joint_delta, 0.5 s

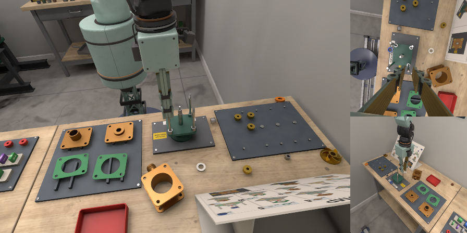R joints 72 37 116 0 26 -73, 236 -653 169, 0 -1 -100, 0 -100 1, 25. Torso joints 243. Camera 234 -1087 563, 4 70 -71, 99 -12 -7

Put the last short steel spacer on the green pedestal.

R477488456500563692500
